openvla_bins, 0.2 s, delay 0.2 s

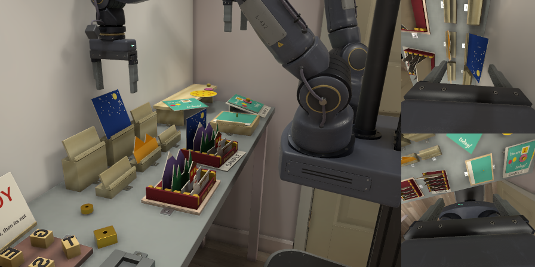R 109 -327 1027, 0 94 35, 49 -30 82, 110. L -221 -124 881, 0 94 35, -94 -12 32, 93. Camera 1203, 1 -94 -35

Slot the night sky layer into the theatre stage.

128 128 128 128 128 128 255 128 138 131 129 128 129 123
